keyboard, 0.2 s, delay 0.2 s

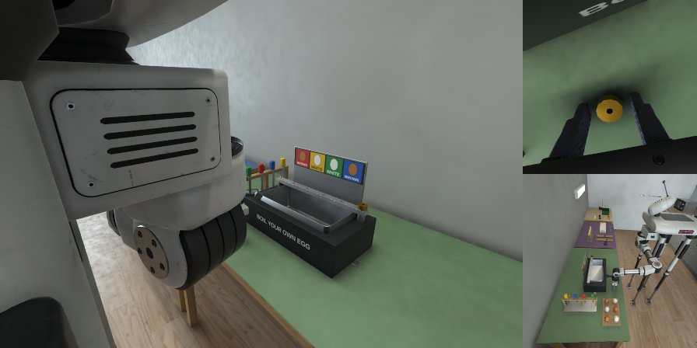R -92 480 730, 0 100 0, 54 0 -84, 46. Base. Camera 1275, 0 33 94, 100 1 0

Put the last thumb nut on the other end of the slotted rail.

> r3 x25
